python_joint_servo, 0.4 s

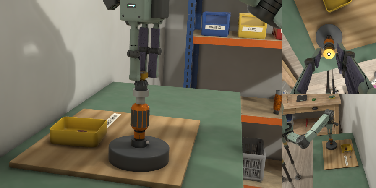R joints 61 109 -68 102 -66 106 66, 669 -46 1019, 0 0 -100, -30 -95 0, 35. Torso joints 606. Camera 502 691 1160, 21 -95 -24, -97 -23 3
arm.servo_j([1.069, 1.896, -1.192, 1.784, -1.152, 1.850, 1.148])
arm.gripper.move(0.035)
torso.move(0.606)

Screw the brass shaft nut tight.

arm.servo_j([1.068, 1.885, -1.185, 1.786, -1.159, 1.854, 0.257])
